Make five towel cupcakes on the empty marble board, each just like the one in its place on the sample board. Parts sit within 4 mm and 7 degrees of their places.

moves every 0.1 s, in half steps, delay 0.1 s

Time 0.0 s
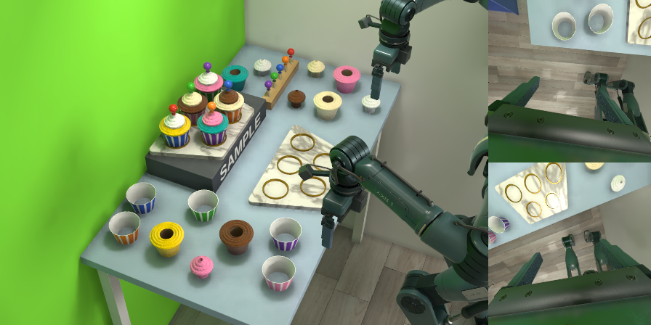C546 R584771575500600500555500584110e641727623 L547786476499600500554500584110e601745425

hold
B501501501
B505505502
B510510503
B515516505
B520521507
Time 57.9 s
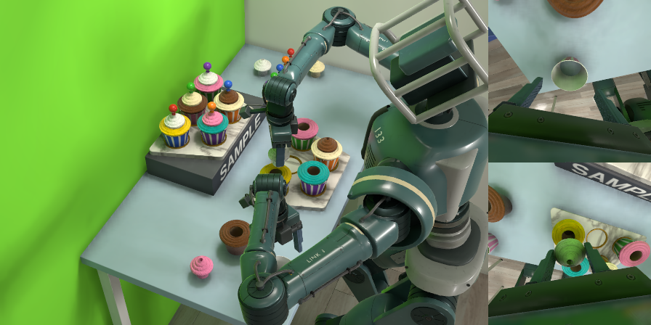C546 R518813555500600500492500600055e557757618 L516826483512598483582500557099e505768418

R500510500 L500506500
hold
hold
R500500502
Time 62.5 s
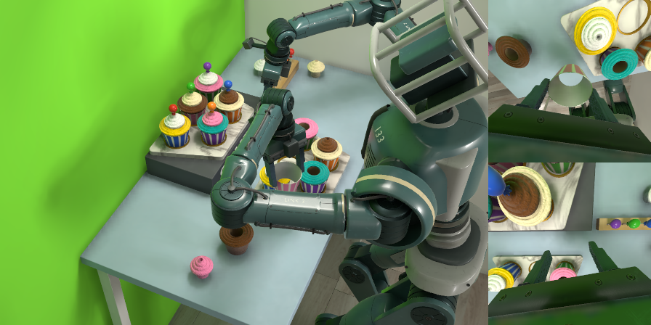C546 R512813618485599506522498598071e591758641 L522808533512598482582500557074e490762473

R493510608504520511500 L509488584e520474578
R493510608502520510500e523502506 L509492584502500502500e526464579
R494512606503518509500 L509498584
R493512608503516509500 L509508584
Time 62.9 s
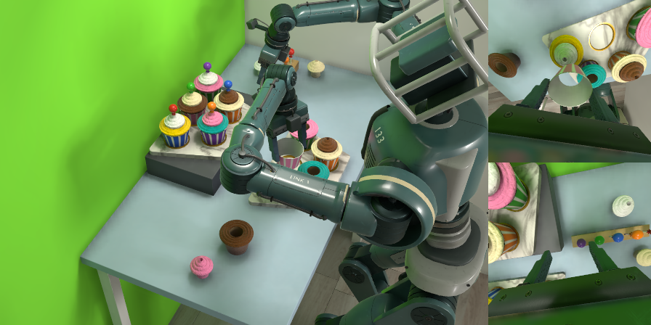C546 R511815645478597511538498593071e598760643 L524805554512598482582500557074e495756491

R494518606503516509500 L510520582
R493520608503516509500 L508536576
R494522604503512509500 L509548562
R495528600501510506500 L505558543
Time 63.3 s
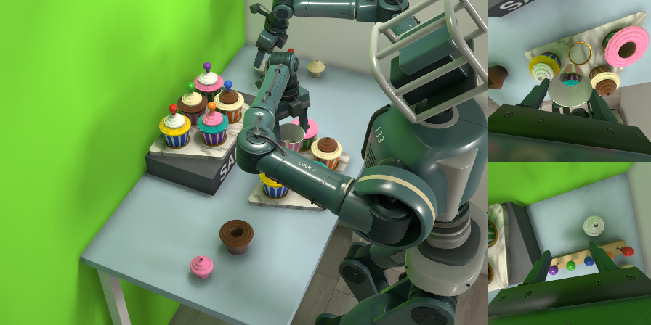C546 R510819669474595516549499587071e598763643 L526811571512598482582500557074e503758507

R494532590501510506500e467510491 L502558525
R494536564e469512489 L500546510e509520509
R496530538502504502500 L500530502e502508502
R498526516 L500518500
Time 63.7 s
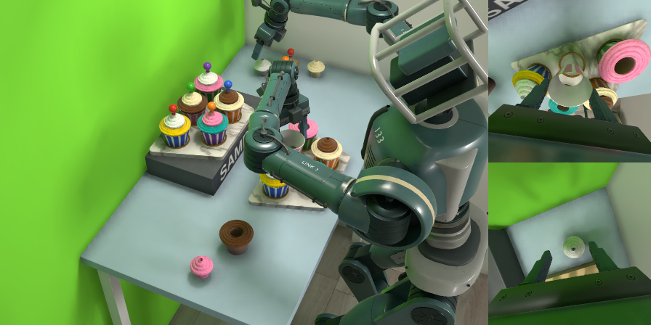C546 R509826687471594518553500584071e591766641 L526822576512598483582500557074e507764513

R497516504 L500510500
L500504500
L500502500
hold
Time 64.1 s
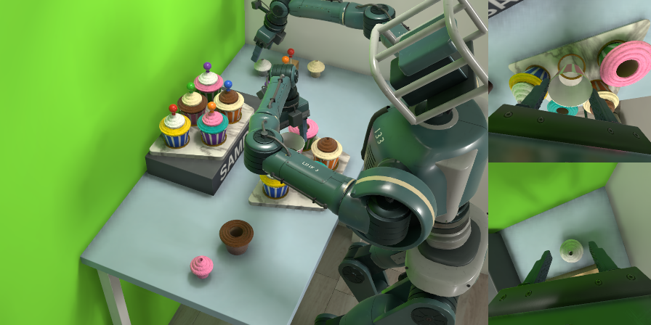C546 R509829688471594518554500584071e589768641 L527824576512598483582500557074e507765513

R500502500
R500504500 L500502500
R500514498 L500516500
R503526496 L500530500
R502540498 L500540500
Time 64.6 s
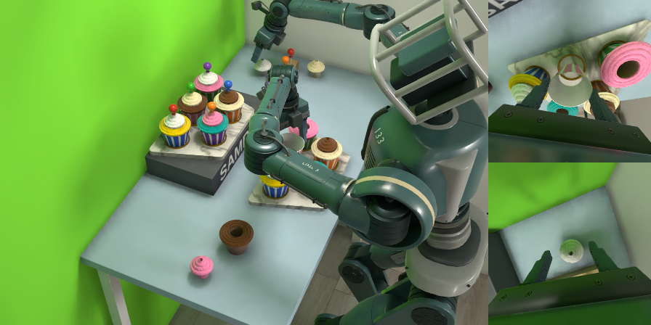C546 R509830687471594519554500584071e589769640 L526825576512598483582500557074e507766513

R500548500 L500542500
R498542500 L502534502
R500526498 L500520502
R502510500 L500510500
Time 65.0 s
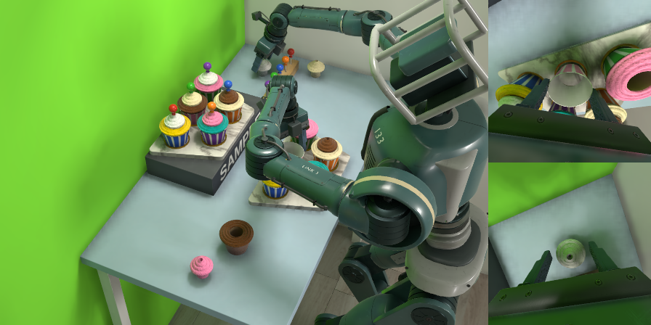C546 R509840687471594518554500584071e588773640 L526834577512598483582500557074e508771513

hold
R500502500
hold
hold
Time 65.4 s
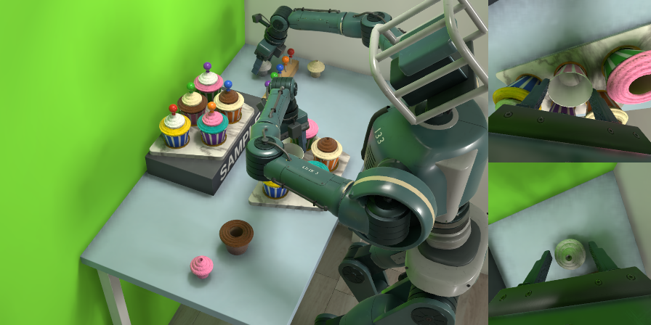C546 R509841687471594519554500584071e588774640 L526835577512598483582500557074e508771513

hold
L500500500
hold
hold
hold
R500500500500500500482 L500500500500500500524
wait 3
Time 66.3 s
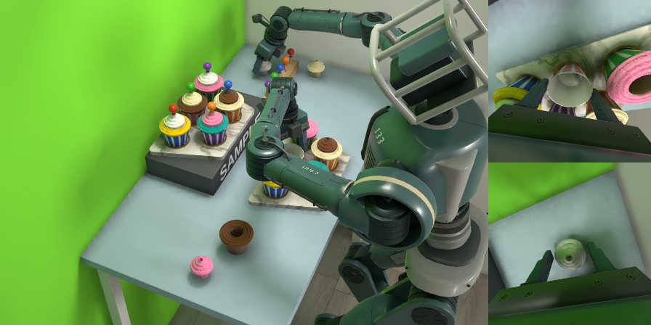C546 R509841687471594519554500584061e588774640 L526835577512598483582500557083e508771513

hold
hold
R500494500500500500497 L500494500
R500478500 L500482500
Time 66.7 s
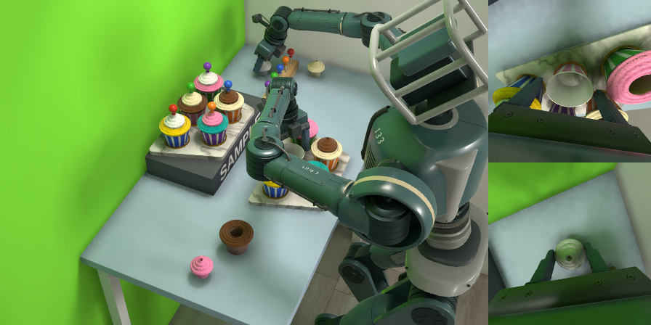C546 R509841687471594518554500584055e588774640 L526834577512598483582500557098e508771513

R502454500 L500466498
R503428494 L500446498
R505410483500498500500 L499436496
R511404467500494500500 L492440485
